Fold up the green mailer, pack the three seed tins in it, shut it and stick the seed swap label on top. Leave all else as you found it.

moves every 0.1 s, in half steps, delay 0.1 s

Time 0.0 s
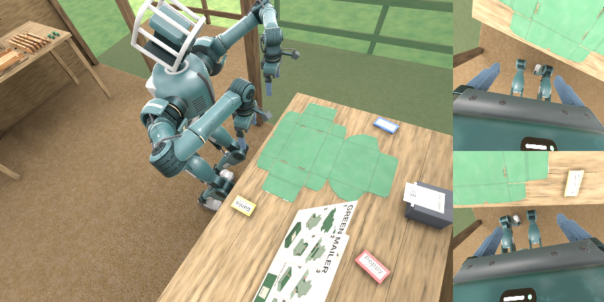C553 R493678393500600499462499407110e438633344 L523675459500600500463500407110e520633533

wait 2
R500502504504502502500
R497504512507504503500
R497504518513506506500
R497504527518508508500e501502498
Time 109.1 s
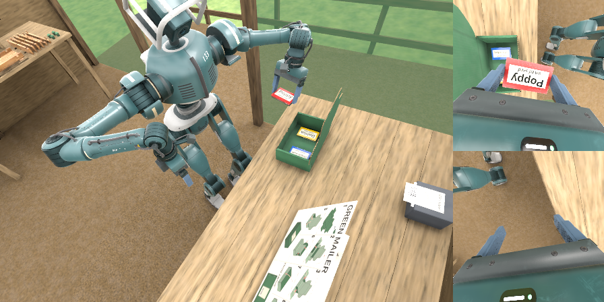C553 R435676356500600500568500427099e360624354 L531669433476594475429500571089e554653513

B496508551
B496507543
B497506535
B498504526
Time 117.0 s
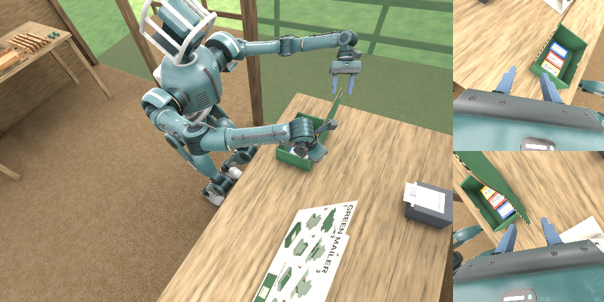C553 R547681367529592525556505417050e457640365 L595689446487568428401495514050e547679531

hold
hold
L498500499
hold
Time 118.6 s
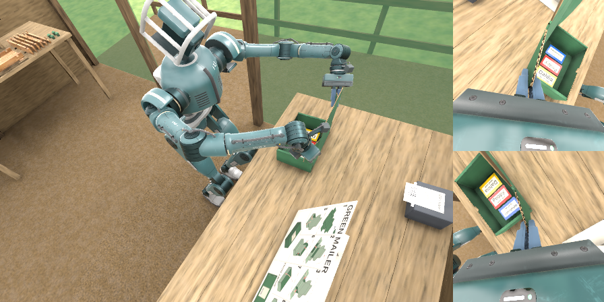C553 R545692375530592525555505416002e454643361 L585696437487568428401495513003e546683530

R488500519499556502500e476458496 L479500504503444497500
R489500519498560504500 L478500501503438497500
R494500519498562504500 L480500496503438497500
R498500521498562504500 L482500492505440498500
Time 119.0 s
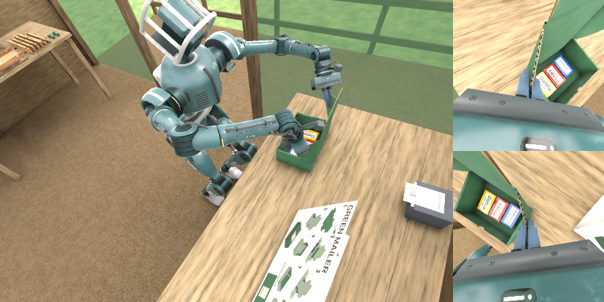C553 R543692379536593510518503402002e449635361 L581696437517569430404497473002e543683540

R499502522498562504500e513456536 L482500492503440497500
R499504522497562501500e519454543 L482502490502440496500
R499506523496560498500e520460545 L483502488499440493500
R499508523496558494500e522462549 L482504486498442490500
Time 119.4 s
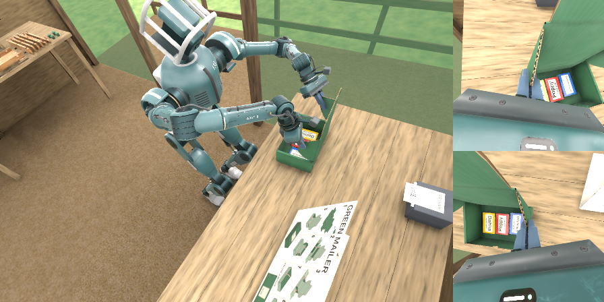C553 R543691384537592490473501404002e451626368 L576696435547569445425498434002e544684537

R494512524494554489500 L481508489492448483500
R486520522490544478500e510472537 L478514495484460476500
R480528522484530471500e504488517 L480520502479472469500
R474532519482520466500e504500506 L482524507476482466500
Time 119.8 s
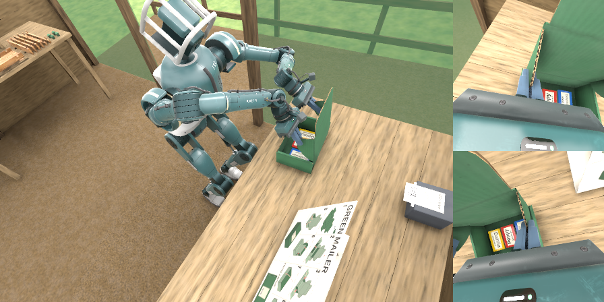C553 R541694389545584469442501418002e454617378 L571698433573556460453499412002e544690526

R471534516480512465500e511512500 L483526508476492466500
R472536514478506466500e521526496 L485530509475496463500
R476536511479504467500 L487530510476498464500
R481536509482504471500e536540507 L492530509479500467500
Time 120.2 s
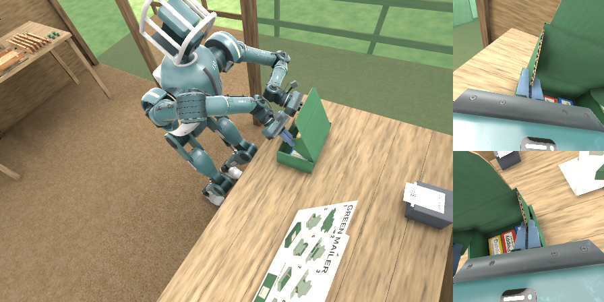C553 R536700394564561454439506421002e456619378 L567703435587525457457494410002e539698530

R487526505487502479500e529538504 L494524508485500478500
R493514501494502493500e513520499 L498514506493498491500
R498504499
hold
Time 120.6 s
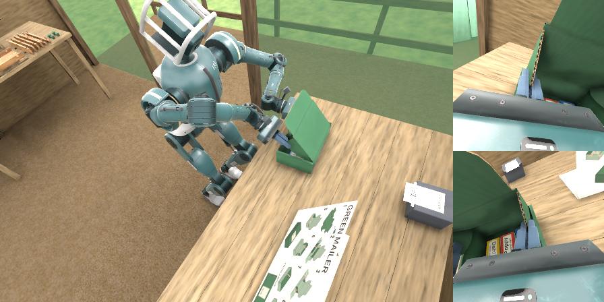C553 R533704395573547450440508420002e462626379 L566706436589508455455493411002e535703534

hold
R501502498501502503522
hold
hold
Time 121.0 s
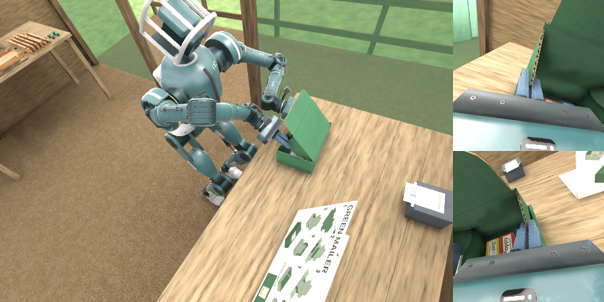C553 R533704395572547449440508421008e462626379 L566706436589508456456493410002e535703534

R501500503501502503500
hold
hold
hold
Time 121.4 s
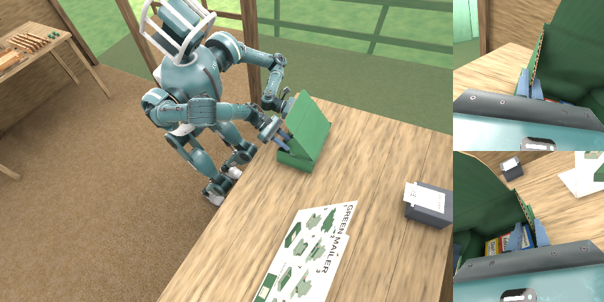C553 R534704395571549449439507421024e462626379 L566706436589508456456493410002e535704534

hold
R483488504501498503526e485500480 L503506499504506502500
R456466511499492506500e462486466 L503506497510512498500
R444454498497484518500e433460463 L504506495511514496500
R453454467491474535500e406442460 L503506497507508499500
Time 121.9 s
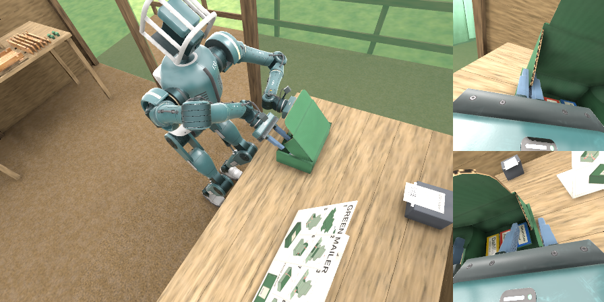C553 R527699396571551452442505419044e459625375 L566706436587508451452497413002e535702536

R464460443490468548500e391440464
R464462437491466551500e393446476
R477458448492464549530
R496454463490458544500
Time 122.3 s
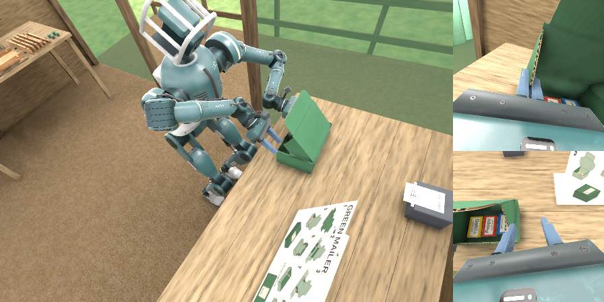C553 R519691385560571463464482408050e437613368 L567706436586508450450498413002e536701537

R516452479489454541500e476500490
R529452489488452538500e505518485
R535452494486450538500
R537452494487450536500
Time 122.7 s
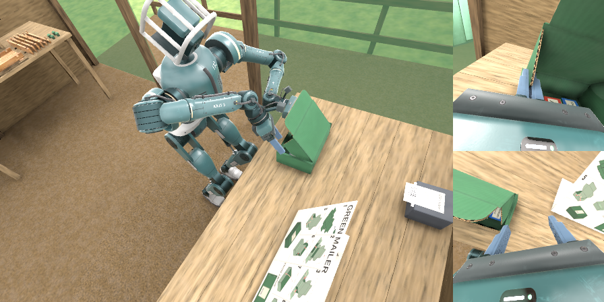C553 R523680380547585475503470405080e430611366 L567706436586508450450498413002e536701537

R540456502487450536500
R544462515489450535500
R552474536492448529500
R562488559495446526500e588520553
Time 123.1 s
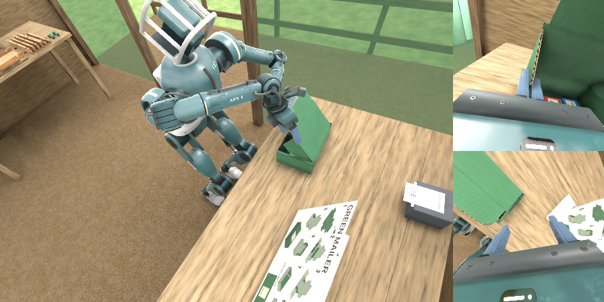C553 R532671382531593482546469417080e441615369 L567706436586508450450498413002e536701537

R569496573496448524500e598526571
R573496579496448524500e602536587
R556512568500456524500e585542580
R529538549507474520500e559542554
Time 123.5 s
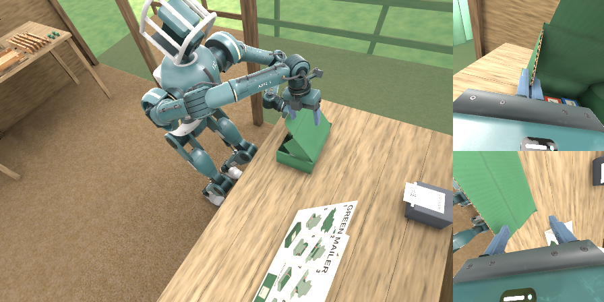C553 R546669398517598490579480442080e462621384 L567706436586508450450498413002e536701537

R501554529507490514500
R478558521
R471558518500500500496
R474570515
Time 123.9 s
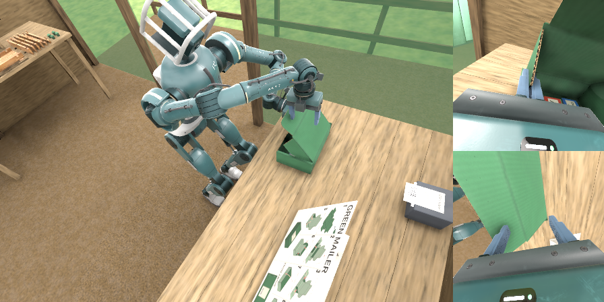C553 R545680405509599495585490448080e469627389 L566706436586506450450498414002e536701537

R486570507500500500483
R497560501e504516491
R507546494500502500479
R509534493497502497500
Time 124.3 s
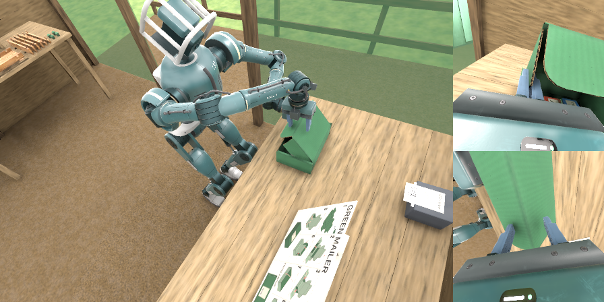C553 R543692406508600495585491448055e468630384 L567706436586506450450498414002e535701537

R512524492491500485481
R514516488482500471500
R510514491483500473500
R504512495493502486500
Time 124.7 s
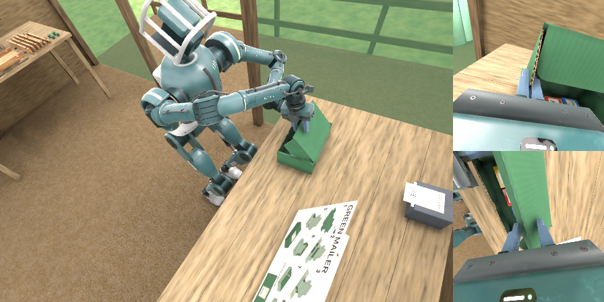C553 R545695405522597487583475450032e467629383 L567706436586507450450499414002e536701537

L501504498502500505514
hold
R502506496500500500500
L502500501
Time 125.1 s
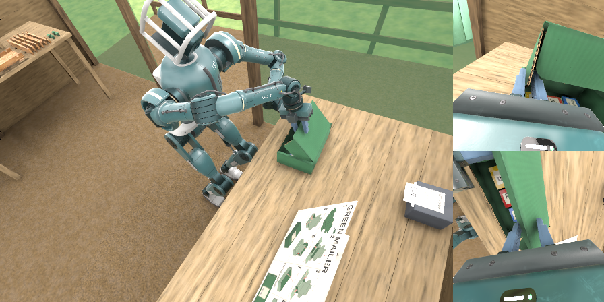C553 R545695405525596485582471450032e465627382 L567707436586508450450499414016e536701537

L491498507
L471496518
L456496527
L451496529
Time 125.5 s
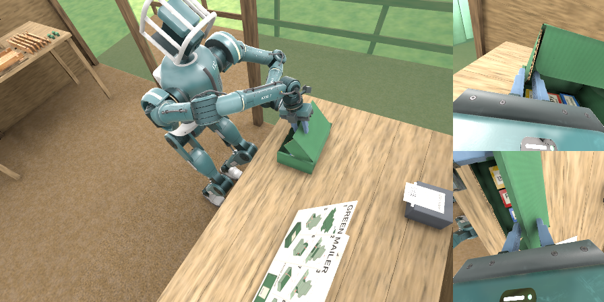C553 R545695405525596485582471450032e465627382 L562706438586509450450499414016e535701538

L463496521
L483498510
hold
hold
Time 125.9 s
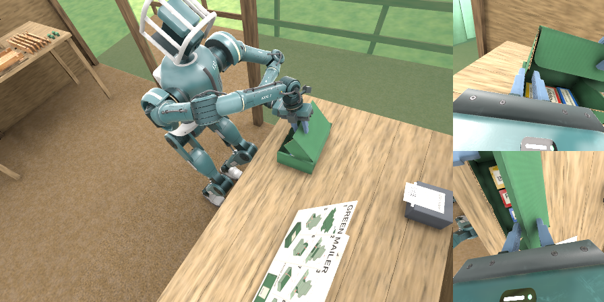C553 R545695405525596485582471450032e465627382 L556706442586509450450499414016e533702541

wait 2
L524498541501502498500e499460552
R502506496499502497500 L549494578504504500500e495420598
R494518499490502487500 L571494583510502513500e492402599
R485528500481502474503e482468505 L586494568517498527500
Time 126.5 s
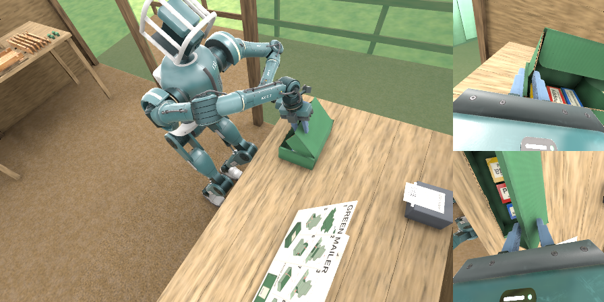C553 R546696406527595485581469450032e465627382 L562705451584511448447500415018e533695551

R478538499480502472500e486464513 L595488537522496534500
R478542501482502475505 L595482508525496537500
R472560494482502481500 L581486509519490528500
R465572489481502483508 L557492520
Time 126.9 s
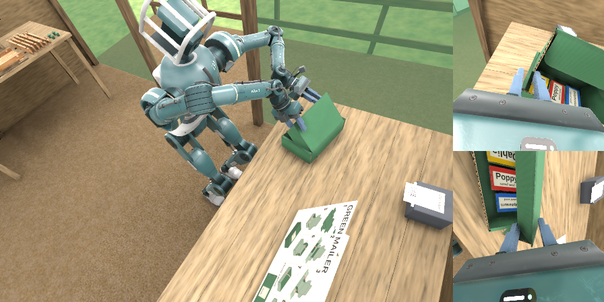C553 R544698409548583473570445455039e462620385 L576702453575539447443499418021e534679558

R460582491485498494500
R458580491494496508509 L547496531504482495505
R456574492506496531500
R503504499500500500500 L503504497500500500500
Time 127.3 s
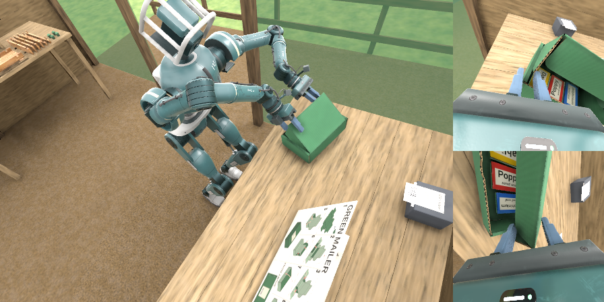C553 R542703411557576469562435457052e464618389 L575703452571544445440498420021e535678558

hold
R503500499
R497504497500496504496 L504494502500498500510
hold
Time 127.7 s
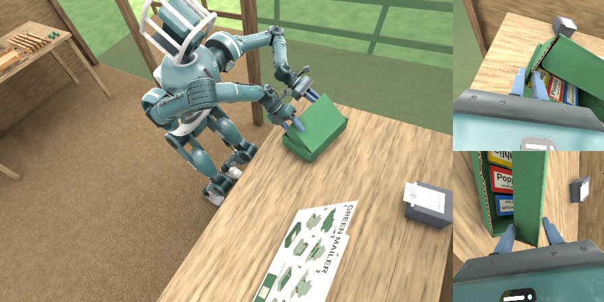C553 R543703411558575468561434456054e464618390 L575703452571544445440497420016e535679558

L504496502498498499497
hold
L500500500500500500500
hold
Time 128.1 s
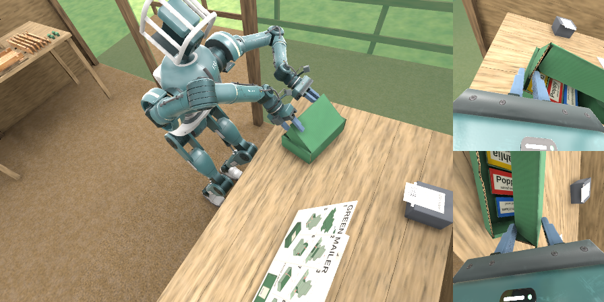C553 R543703411558575469562434457051e464618389 L575703452571544445440497420016e535679557

R497502497499502502503 L505500504501498498504
R498502499 L504502502
R500502500 L500508500
R504502502 L497510497
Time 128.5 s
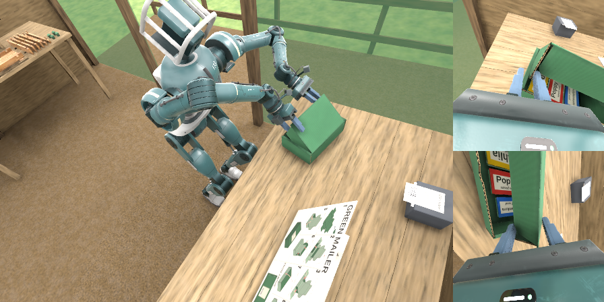C553 R543703412557575468562435456054e464618390 L576703452572544446440497420020e535679557

R504502502 L493510497
R503502503 L484500506
R503502503500500500495 L472488519
R511500509502506505500 L467480527
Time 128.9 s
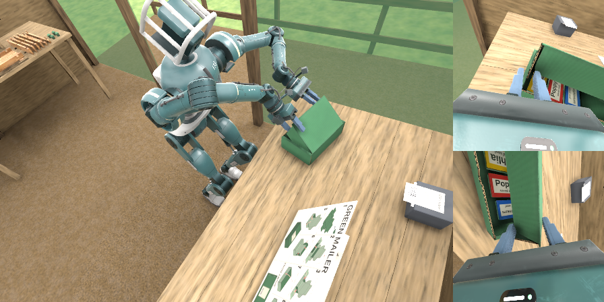C553 R543703412557575468562435456055e464619390 L573704453572544446441497419020e535679557

R518500519506514511490 L470480529500502500508
R523502523507518514500 L500482535503508503500
R523504523508518517497 L534484547507514505500
R524504526508518517500 L552484555508518506500
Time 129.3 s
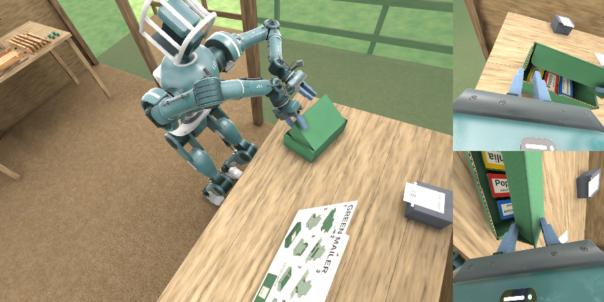C553 R547703415548581465562441448043e468621394 L570700460569545444438498422020e531673565

R524502526507518514495 L552486555508520506500
R524502526507518514500 L552484555508520506500
R521502522508518517500e529546523 L549484554508518506500
R513502514 L531490535505512504500
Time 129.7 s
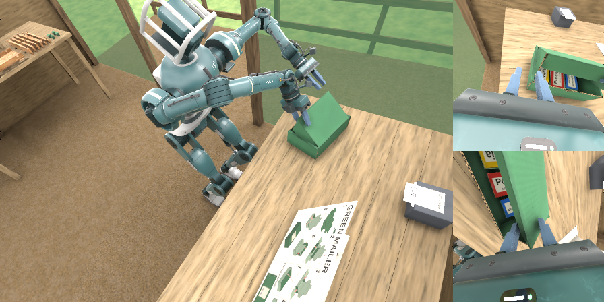C553 R552702420533587464559451436039e474628400 L582696472559551438427500431028e521662575

R507504505503504503500 L512496512
hold
hold
hold
hold
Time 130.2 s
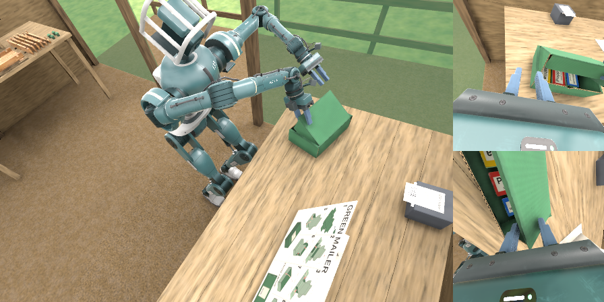C553 R553702422529589464558454433039e477632402 L584695475556553436425500434028e519660577

hold
L501502498
hold
L500502500
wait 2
R496518505487500490500e503510499
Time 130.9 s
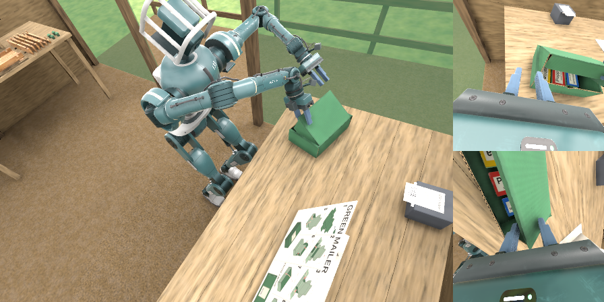C553 R553702422529589464558454433039e477632402 L584695475556553436425500434028e519660577

R492534509476500479506e509520504
R488544512476500479500e511528505
R488540512486500487509e512530503
R487526514511500509500
